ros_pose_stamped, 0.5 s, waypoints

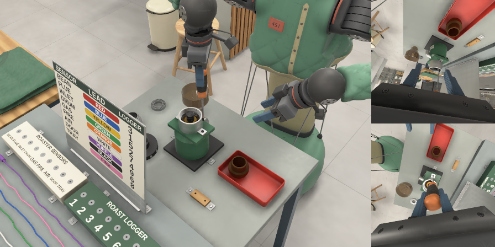R 691 -35 344, 0 1 -100, 91 40 0, 28. L 624 124 240, 7 -71 -70, 99 10 0, 56. Camera 1343 394 989, -55 -42 -72, -56 83 -5
right_pose: {position: {x: 0.6909, y: -0.0350, z: 0.3443}, orientation: {x: -0.545, y: -0.838, z: -0.004, w: 0.005}}
right_gripper: {position: 0.0285}
left_pose: {position: {x: 0.6241, y: 0.1240, z: 0.2405}, orientation: {x: 0.619, y: 0.685, z: -0.257, w: 0.286}}
left_gripper: {position: 0.0557}

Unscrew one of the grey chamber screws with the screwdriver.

right_pose: {position: {x: 0.6918, y: -0.0367, z: 0.3255}, orientation: {x: -0.552, y: -0.834, z: 0.001, w: -0.001}}
right_gripper: {position: 0.0001}
left_pose: {position: {x: 0.6243, y: 0.1237, z: 0.2404}, orientation: {x: 0.619, y: 0.685, z: -0.257, w: 0.286}}
